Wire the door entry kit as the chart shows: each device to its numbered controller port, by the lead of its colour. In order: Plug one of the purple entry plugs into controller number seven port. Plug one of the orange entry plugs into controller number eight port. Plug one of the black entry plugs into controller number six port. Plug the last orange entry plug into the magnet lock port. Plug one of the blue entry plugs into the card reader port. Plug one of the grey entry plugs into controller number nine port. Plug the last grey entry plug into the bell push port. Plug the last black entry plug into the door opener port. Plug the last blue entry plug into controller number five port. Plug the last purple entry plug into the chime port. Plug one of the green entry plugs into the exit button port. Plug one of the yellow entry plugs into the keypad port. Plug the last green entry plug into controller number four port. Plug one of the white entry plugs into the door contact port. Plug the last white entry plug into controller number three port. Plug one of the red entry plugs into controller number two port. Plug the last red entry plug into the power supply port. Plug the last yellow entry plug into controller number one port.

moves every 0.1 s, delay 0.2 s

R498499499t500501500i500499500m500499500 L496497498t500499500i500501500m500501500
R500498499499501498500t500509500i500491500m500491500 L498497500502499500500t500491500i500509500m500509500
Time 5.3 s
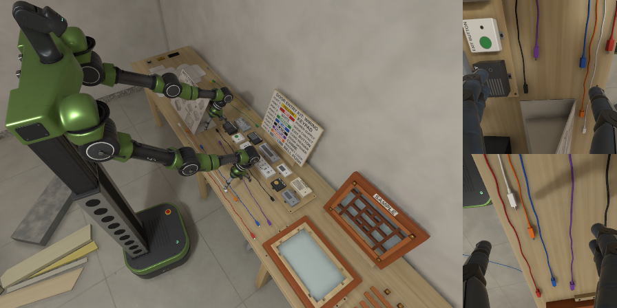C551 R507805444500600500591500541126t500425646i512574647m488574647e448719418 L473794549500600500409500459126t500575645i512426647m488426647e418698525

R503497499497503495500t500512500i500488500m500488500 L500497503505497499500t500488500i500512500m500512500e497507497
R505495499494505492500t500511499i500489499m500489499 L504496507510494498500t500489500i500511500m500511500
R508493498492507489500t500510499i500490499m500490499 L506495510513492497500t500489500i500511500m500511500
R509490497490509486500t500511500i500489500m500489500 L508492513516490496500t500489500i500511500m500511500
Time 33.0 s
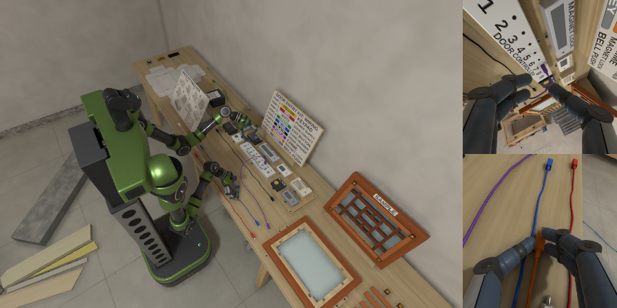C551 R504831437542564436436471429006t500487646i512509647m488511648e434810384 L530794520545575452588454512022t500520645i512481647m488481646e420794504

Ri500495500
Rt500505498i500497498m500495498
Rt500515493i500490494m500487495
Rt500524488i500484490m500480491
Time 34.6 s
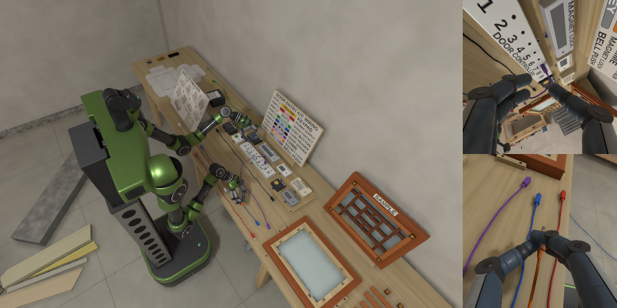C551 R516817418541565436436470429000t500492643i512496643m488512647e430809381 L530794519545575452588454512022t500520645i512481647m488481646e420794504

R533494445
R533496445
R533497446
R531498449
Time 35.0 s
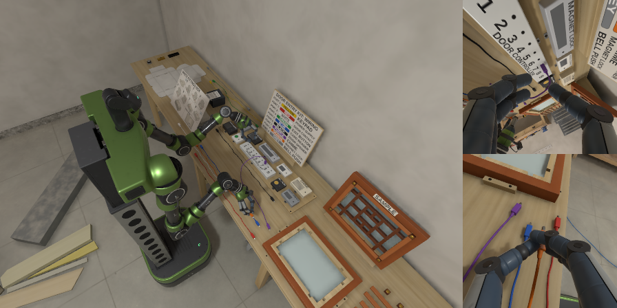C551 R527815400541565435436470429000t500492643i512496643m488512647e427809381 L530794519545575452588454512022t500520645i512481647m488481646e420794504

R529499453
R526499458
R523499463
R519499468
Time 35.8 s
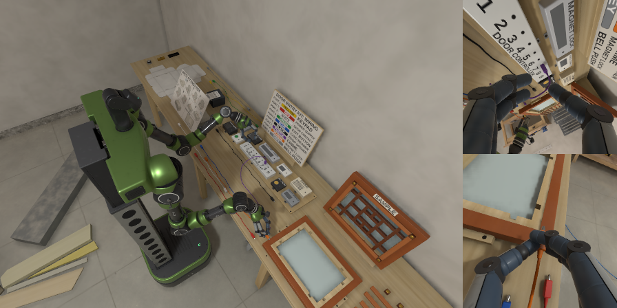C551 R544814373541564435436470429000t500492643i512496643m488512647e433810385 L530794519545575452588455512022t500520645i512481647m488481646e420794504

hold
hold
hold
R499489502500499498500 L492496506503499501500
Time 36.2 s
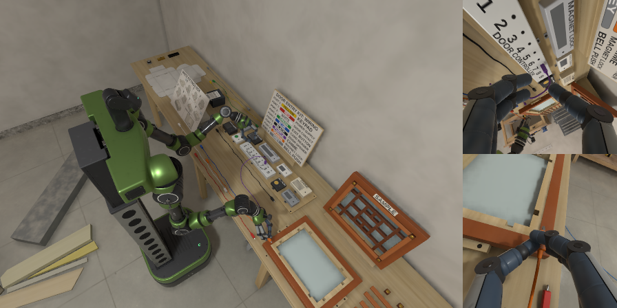C551 R546814371541564435436470429000t500492643i512496643m488512647e434810386 L530794519545575452588455512022t500520645i512481647m488481646e420794504

R499478505501499497500 L484493513506498503500
R499467514504498496500 L475491521509497505500
R499461524507498497500 L469491525512496507500
R498460537512497498500 L466492528516496509500
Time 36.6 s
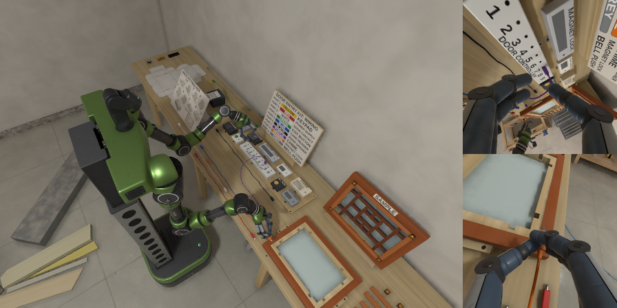C551 R546808373544564437436473428000t500492643i512496643m488512647e435810386 L526793523544579457589456511022t500520645i512481647m488481646e419795505

R498463548515496499500 L465492529518495511500
R496469556519495501500 L465494529519494512500
R494475560521494504500 L467495527520494512500
R492481561523494506500 L468497526520494512500
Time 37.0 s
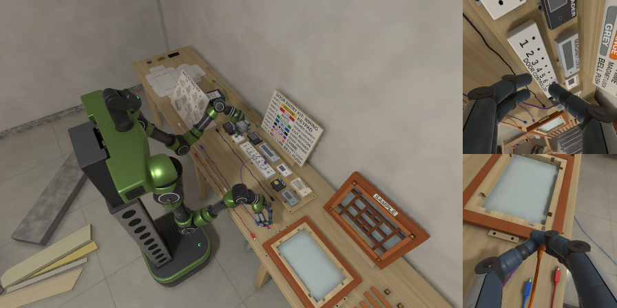C551 R545796388547572449439485422000t500492643i512496643m488512647e444809388 L515791533537590476593464509022t500520645i512481647m488481646e418795506

R491485559523494507500 L470498525520494512500
R490489557523495508500 L470500524520494513500
R490491555522495509500 L471501523520494513500
R491493553522495511500 L472502522520494512500
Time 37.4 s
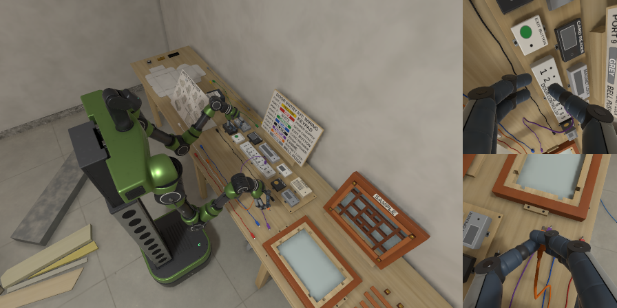C551 R543791408544585473444502417000t500492643i512496643m488512647e453808391 L504790543525597500597475509022t500520645i512481647m488481646e417796505

R491494551522494511500 L472503522520494512500
R492495550522494512500 L472505522520494512500
R493496550522495512500 L472506522520494512500
R495497551521495513500 L472508522520494512500
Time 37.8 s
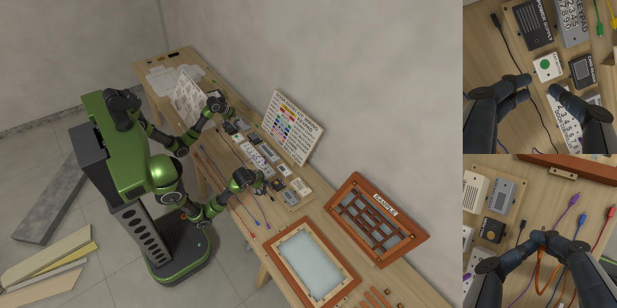C551 R540790427534594498449517416000t500492643i512496643m488512647e459806394 L495792551510597523598487511022t500520645i512481647m488481646e416797503

R496498551520495513500 L472510523520494512500
R498498551520495514500 L472513523520494512500
R501499552520495515500 L472516523520494512500
R506499552519495516500 L471519524520494512500
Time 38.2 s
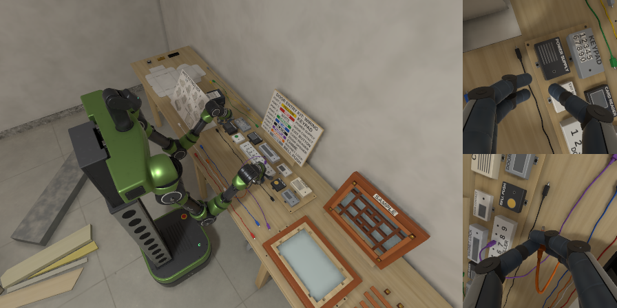C551 R539789445519596522450528418000t500492643i512496643m488512647e464804397 L485795559495589545599497516022t500520645i512481647m488481646e412800499

R510500553518495516500 L471523524520494512500
R517501554517495517500 L472528523519495511500
R524504554516496518500 L475532521518495510500
R532510551514497519500 L479534518515496508500
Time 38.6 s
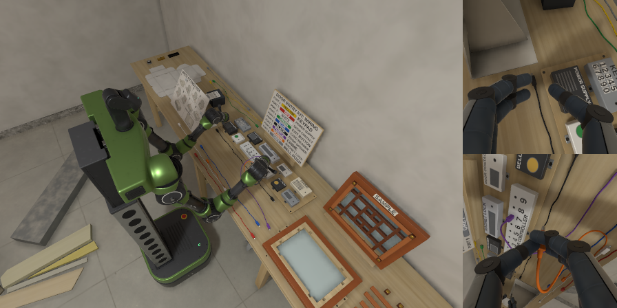C551 R541789463499591542448535422000t500492643i512496643m488512647e472801401 L476802568480575563597506523022t500520645i512481647m488481646e404804494

R536519547512497520500 L483534514511497506500
R535529538509499519500 L489531509507498504500
R530538528505500517500 L493527505
R521542518502500513500 L496517502
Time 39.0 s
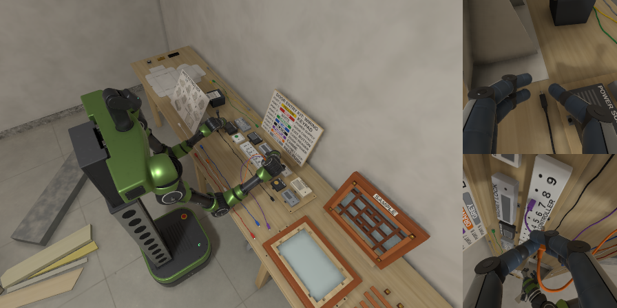C551 R552794480477581553443533425000t500492643i512496643m488512647e484793406 L470813573472564572595510528022t500520645i512481647m488481646e397806490

R514541510499500510500 L497509500
R507536505498501507500
R503530502498501505500
R501519500
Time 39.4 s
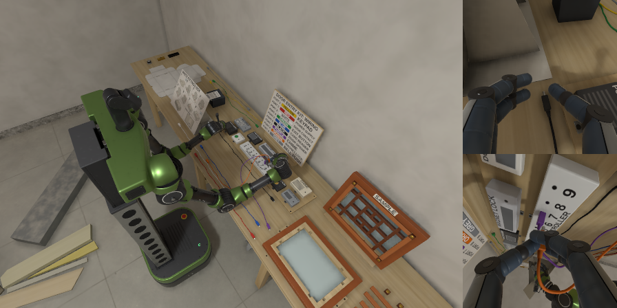C551 R558808485465577554439525425000t500492643i512496643m488512647e489789409 L469818574471563572595511529022t500520645i512481647m488481646e395807489

R500509500499500501500
hold
hold
hold
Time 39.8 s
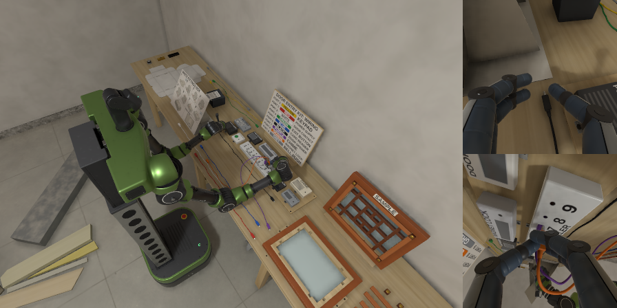C551 R558813485463576553438523425000t500492643i512496643m488512647e489789409 L469818574471563572595511529022t500520645i512481647m488481646e395807489

hold
R500503499499500502500
R501506499499500504500
R501508499499500504500
R500508499
R499508499
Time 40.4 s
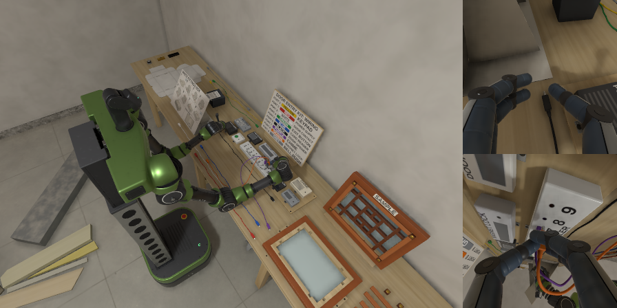C551 R559814485461576552438520424000t500492643i512496643m488512647e490788409 L469818574471563572595511529022t500520645i512481647m488481646e395807489

R499507500
R498507500
R498507500
R498508500
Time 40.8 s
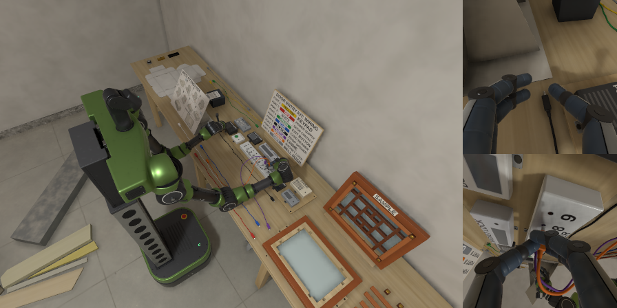C551 R559817485460575552437519424000t500492643i512496643m488512647e490788409 L469818574471563572595511529022t500520645i512481647m488481646e395807489

R498509500
R498510500
R497510500
R497511500
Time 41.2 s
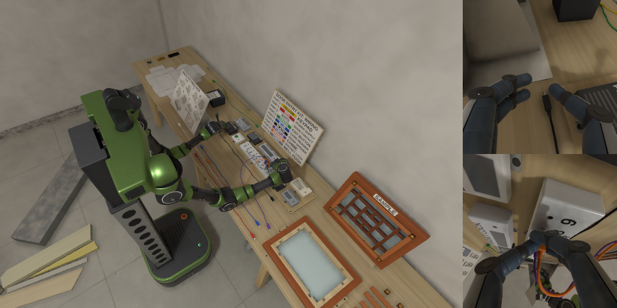C551 R559818485460575552437520424000t500492642i512496643m488512647e490788409 L469818574471563572595511529022t500520645i512481647m488481646e395807489

R497511501
R497510501
R497509501
hold
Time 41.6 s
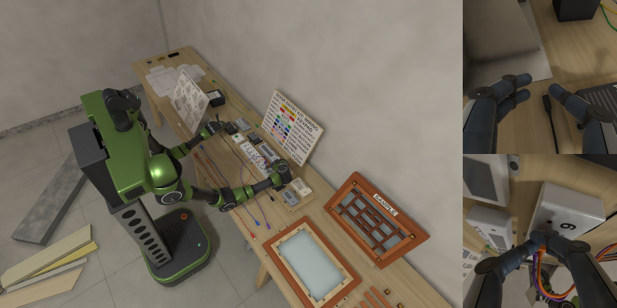C551 R559820485460575553437520425000t500492642i512496643m488512647e490788409 L469818574471563572595511529022t500520645i512481647m488481646e395807490

hold
hold
hold
R497505500
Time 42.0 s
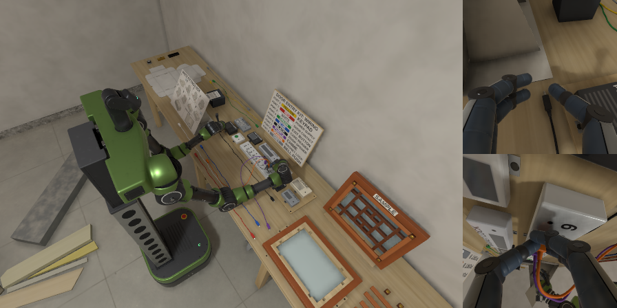C551 R559820485460575553437520425000t500492642i512496643m488512647e490788409 L469818574471563572595510529022t500520645i512481647m488481646e395807490

R498502499
R499499499
R499497499
hold
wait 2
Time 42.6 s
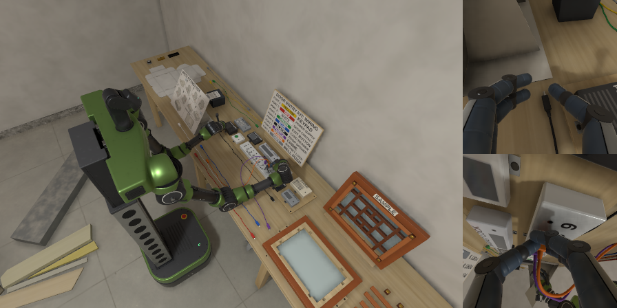C551 R559819485460575552437519424000t500492642i512496643m488513647e490788409 L469818574471563572595511529022t500520645i512481647m488481646e395807490

hold
Rt500515492i500491495m500482492 L502507498
Rt500505498i500497499m500494498 L506516497
R499499500t500499500i500501500m500501500 L508522496
Rt500498500i500502500m500502500 L508524496500499500500
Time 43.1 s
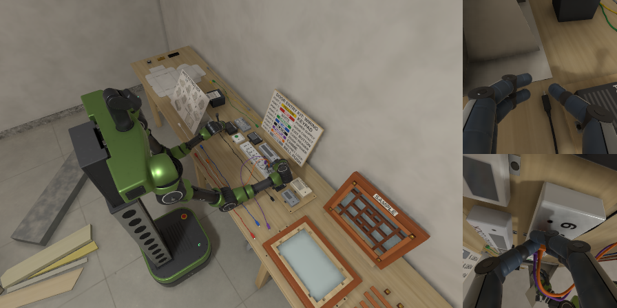C551 R559819485460576552437519424000t500492643i512496643m488513647e490788409 L469819574471563572595511529022t500520645i512481647m488481646e395807489

R499500500t500497500i500503500m500503500 L505524496
Rt500497500i500504500m500504500 L501523496
Rt500493501i500515502m500506499 L497518496
Rt500494502i500518503m500503499 L494514495499500500500
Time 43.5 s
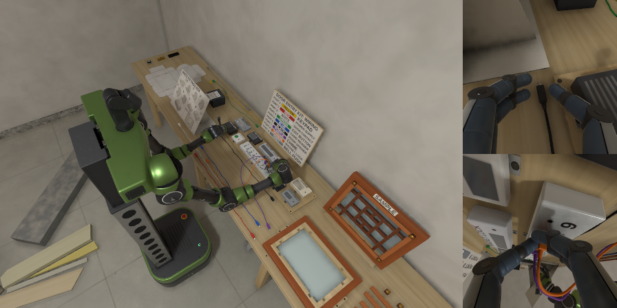C551 R559819485460576552437519424001t500489643i512499643m488516648e490788409 L472827573470563572595511530022t500520645i512481647m488481646e396807489

Rt500495502i500518503
Rt500497502i500510502 L497504499
Rt500498501i500506501
Ri500505501
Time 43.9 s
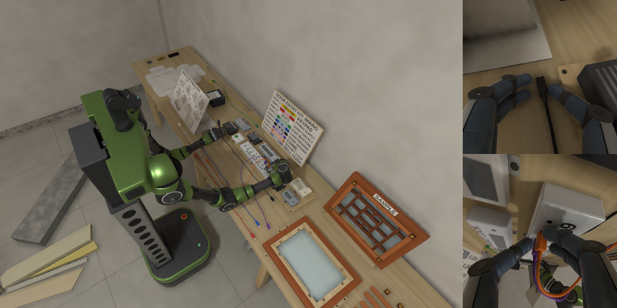C551 R559819485460576552437519424018t500482645i512515645m488519647e490788409 L471831572470563572595511530022t500520645i512481647m488481646e394807488

Rt500499500i500506502 L498502499m500500501
hold
Ri500506502 Lt500496500i500505500m500503501
Ri500506502 Lm500504500
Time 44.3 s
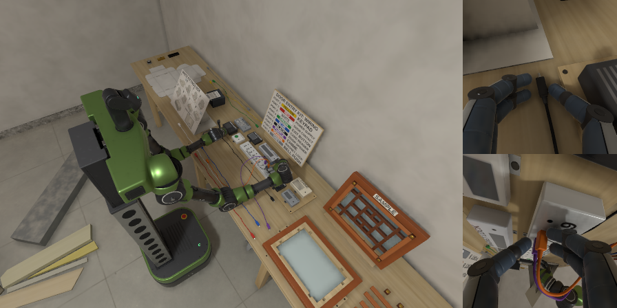C551 R559819485460576552437519424021t500480646i512517646m488519647e490788409 L471831571470563572595511530021t500520645i512481647m488482646e394807488

Lt500496500i500505500m500504500
Ri500507502 Lt500495500i500505500m500505500
Li500505500m500505500
Ri500507502 Lt500495500i500505500m500505500
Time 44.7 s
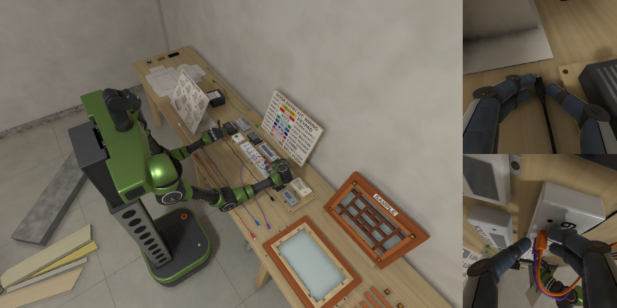C551 R559819485460576552437519424021t500480646i512517646m488519647e490788409 L470831571470563572595511530013t500515645i512487647m488483647e394807488

Ri500507502 Lt500495500i500505500m500506500
Lt500495500i500505500m500507499
Ri500507502 Lt500495500i500505500
Lt500498499i500502499m500505498
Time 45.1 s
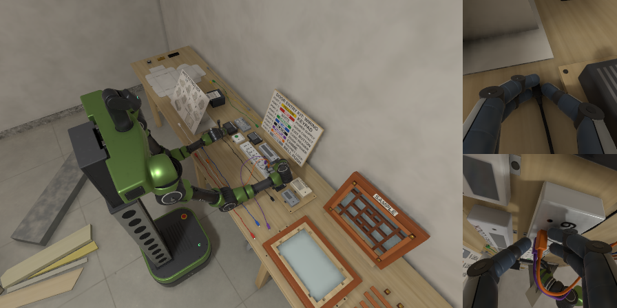C551 R559819485460576552437519424021t500480646i512518646m488519647e490787409 L471831571470563572595511530004t500510646i512493647m488483648e394807488

Ri500507502 Lt500489494i500508496m500513495
Ri500508502 Lt500480488i500514492m500521491
R499499498 Lt500478486i500517490m500526488
R501491494 Lt500481488
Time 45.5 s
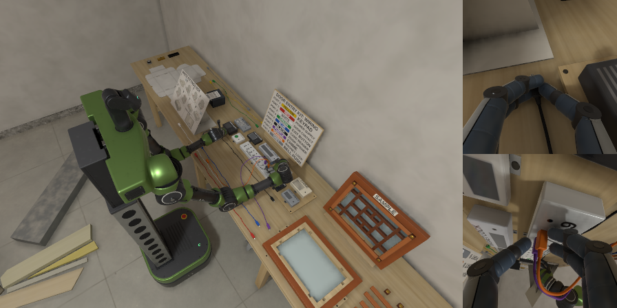C551 R559819485460576552437519424022t500480646i512518646m488519647e490787409 L471831571470563572595511530000t500505643i512498645m488483647e394807488

R503480489499500500500i500507502 Lt500482490m500527488
R502467482496500498500i500501501 Li500513493
R498459476492500495500i500495499 Lt500483491
R490457470487499491500
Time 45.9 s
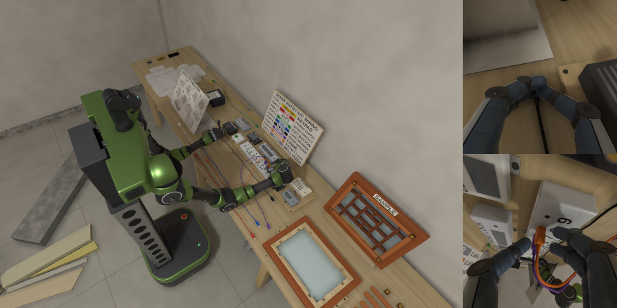C551 R560814482461576551438519424025t500480646i512525648m488519647e491787408 L471831571470563572595512530000t500504642i512500643m488483647e394807488

R484459467483499489500i500495499
R479464466481499487500
R476470467480499487500 L499500499500500498500
R474477468480499487500 L501491497501501496500
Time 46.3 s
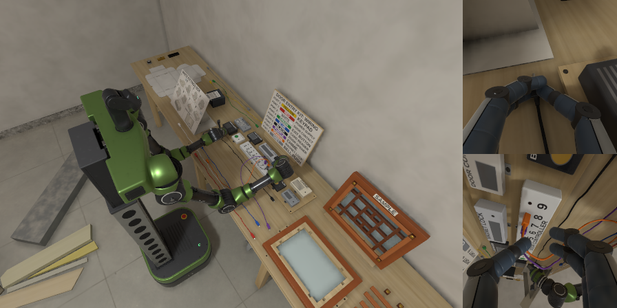C551 R556801471470588537440513421022t500480646i512520647m488519647e489789407 L471831571470563572595511530000t500504642i512500644m488483647e394807488

R474481469479499487500 L503480493502502493500
R473485469479499486500 L505466489502503489500t500483491m500527487
R473487469479499486500 L507458483501504485500t500489495i500508496m500522490
R474490469479499486500 L509454478499505481500t500495498i500503498m500518493
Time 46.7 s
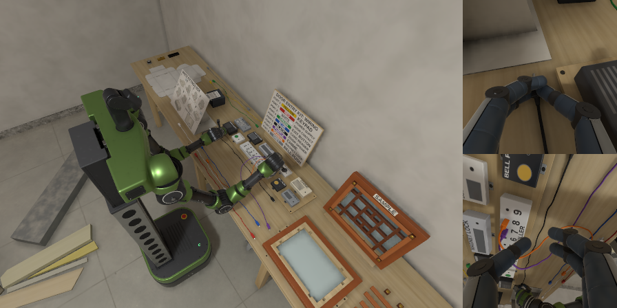C551 R548794460485598515442504419022t500480646i512519647m488519647e484793408 L472826570475564573596505528000t500504643i512500643m488484647e392808487

R474492470479499487500 L512454475497507480500t500496499i500502499m500516494
R474494470479499487500 L514455472494508479500t500495498
R475495470479499487500 L516459469492509480500
R474497470479499486500 L517463466491510480500t500493497i500504498
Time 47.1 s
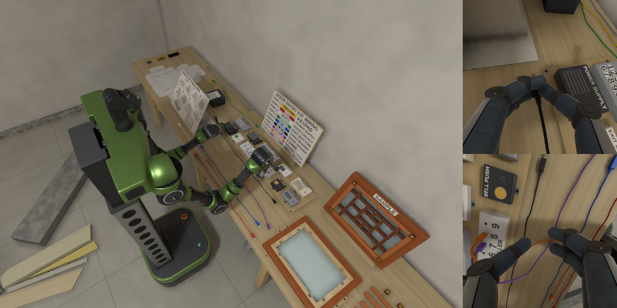C551 R540791449501600492442494419022t500480646i512519647m488519647e477796409 L476811562495569572596484522000t500507644i512499644m488485647e389808485

R474498470479499486500 L518467463490512481500t500490495i500506497m500517492
R473499468479499487500 L519471462489513483500t500487494i500508496m500519491
R473500467479499487500 L520474460488513484500t500485492i500509495m500521490
R472502466479499487500 L521479459487514486500t500483491i500511494m500523489
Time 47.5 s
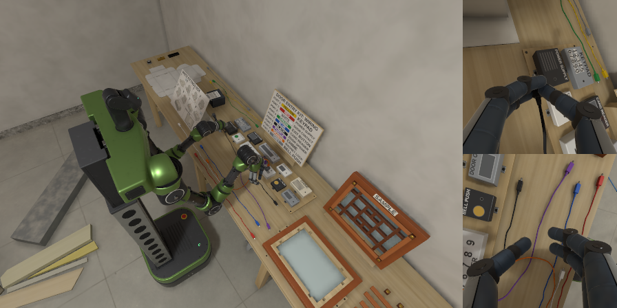C551 R532791438517594469441485421022t500480646i512519647m488519647e466801409 L483799550520575563593465512000t500506644i512500644m488485647e387809484

R472504465479499487500 L522482458486515487500t500485492i500509495m500522490
R472506465481499487500 L522485458485515488500t500483491i500510494m500524489
R473507465482499488500 L523487458484515489500t500481489i500512493m500526487
R474508467485499490500 L524489458483516491500
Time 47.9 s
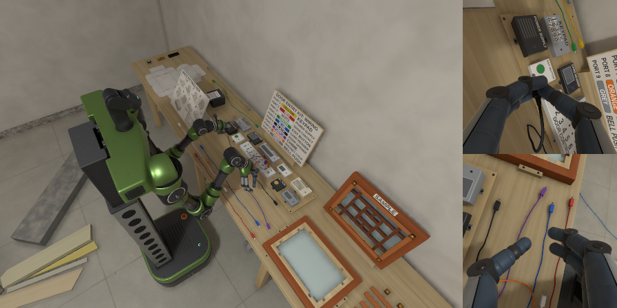C551 R523792427531581449439476425022t500480646i512519647m488519647e453806402 L491793535541579546588452504000t500506643i512501643m488485647e388809484

R476509469487500491500 L526491458483516492500
R479509473490500493500 L527493458483516493500
R484508479492500495500 L529495459482516494500
R490505487 L531495460482516496500
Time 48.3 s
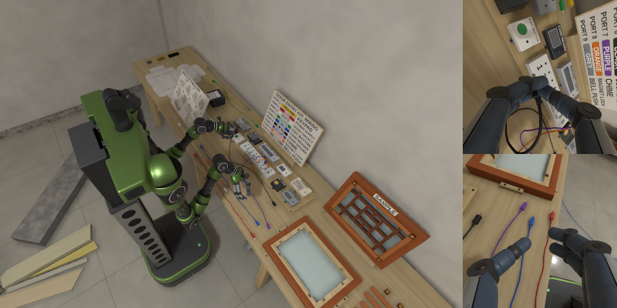C551 R515794416539568438436471428022t500480646i512519647m488519647e439809391 L500790521555581521583444499000t500505643i512502643m488485647e391808485

R495502494 L533497461481516497500
L537497463481516498500
L541499467481515500500
L546499473481514502500
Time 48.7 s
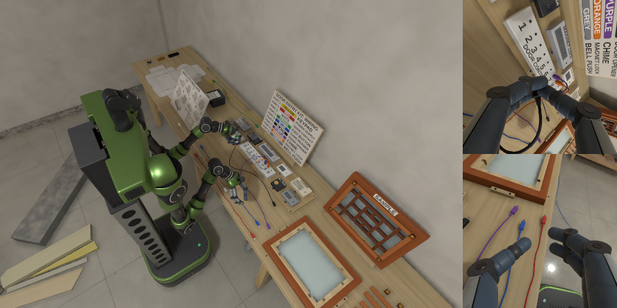C551 R513795413541564435436470430022t500480646i512519647m488519647e435810387 L512789507559580494580440496000t500505643i512502643m488485647e399806487

L551501480480513504500
L554504490480511507500
L554509499480508509500
L549516507481505512500t500482490m500527486
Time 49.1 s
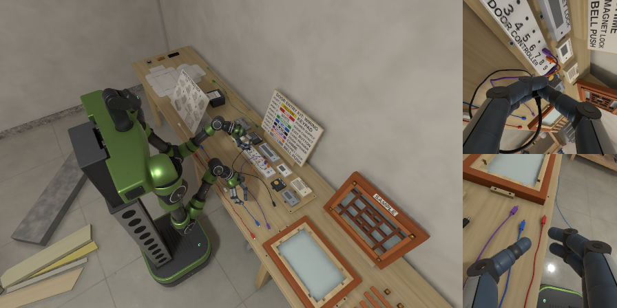C551 R513795413541564435436470430022t500480646i512519647m488519647e435810387 L528790499553578467582443497000t500505643i512502643m488485647e414800493

L541524511482503514500
L531531512485501515500
L522535510488500516500
L514536508491499515500
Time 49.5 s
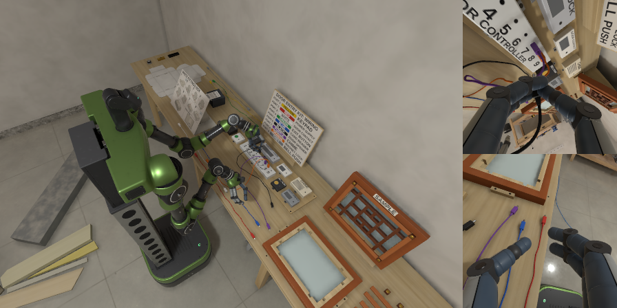C551 R513795413541564435436470430022t500480646i512519647m488519647e435810387 L543797501538576448590457503000t500505643i512502643m488485647e429790500

L509534505494499514500
L504530504496499511500
L502523502497500509500
L500514501t500483491
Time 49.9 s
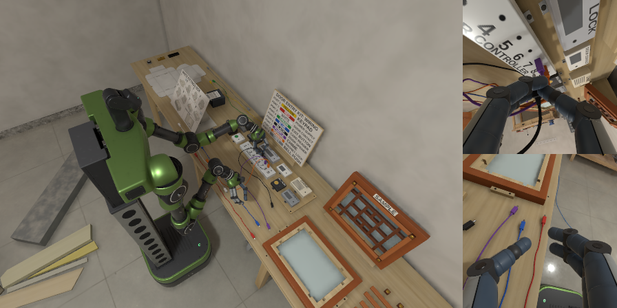C551 R513795413541564435436470430022t500480646i512519647m488519647e435810387 L547809503526576441596473507000t500505643i512502643m488485647e436783503

L499506500t500489495i500507496m500523489
Lt500495499i500502499m500518492
Lt500496499i500501499m500517492
hold
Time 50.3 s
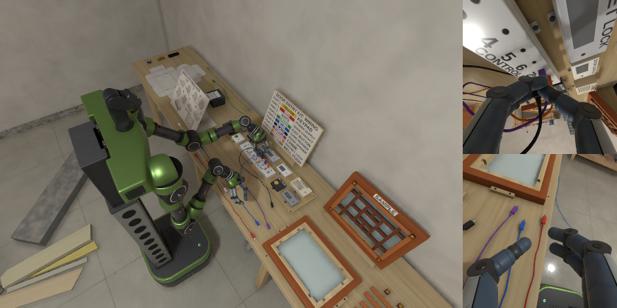C551 R513795413541564435436470430022t500480646i512519647m488519647e435810387 L547812503522576439597477507000t500506644i512501643m488485647e437782504

Lt500493497i500502499m500515493
hold
L500501501501500498500
L501505502503499495500
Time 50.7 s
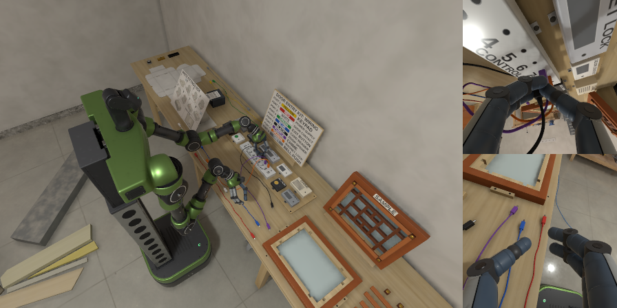C551 R513795413541564435436470430022t500480646i512519647m488519647e435810387 L547813503522576439597477507000t500508645i512500644m488486646e437782503

L501508502503499495500
L500509501502500496500
L500508500
L499508500
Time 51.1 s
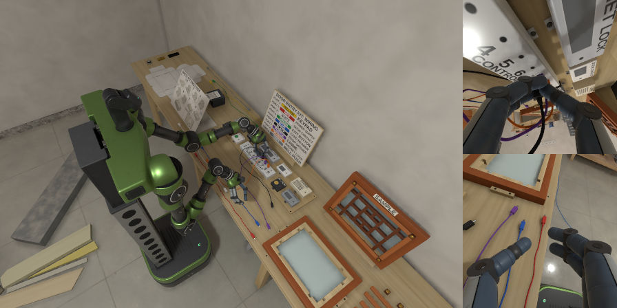C551 R513795413541564435436470430022t500480646i512519647m488519647e435810387 L548815504526577442596473507000t500508645i512501644m488486646e436783503

L499508500
L498507499
L498507499
L498509498t500491496i500503498m500515494
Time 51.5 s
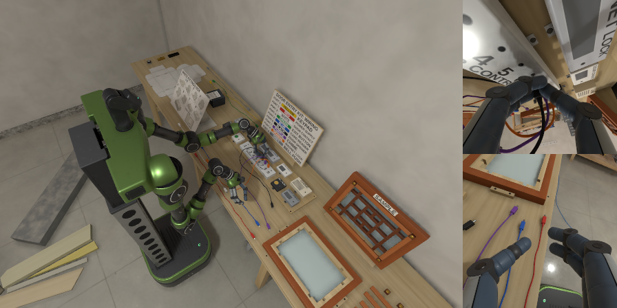C551 R513795413541564435436470430022t500480646i512519647m488519647e435810387 L548817504527577442596472507000t500508645i512501644m488486646e436783503

L498510497t500488495i500505497m500517493
L499510497t500485493i500507496m500518492
L499510497t500483491i500508495m500520491
L498510497t500481490i500510495m500522490
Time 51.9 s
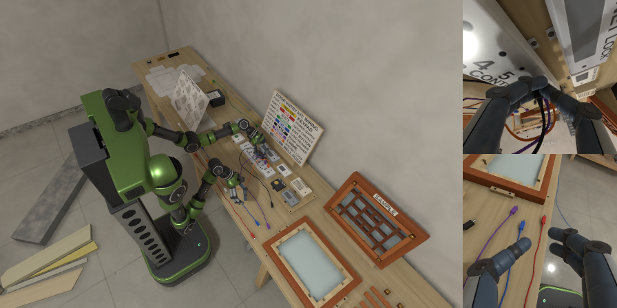C551 R513795413541564435436470430022t500480646i512519647m488519647e435810387 L548819504527576442596471507000t500508644i512502643m488487646e436784503

L498511497t500479489i500511494m500524489
hold
L498511496
L499508497
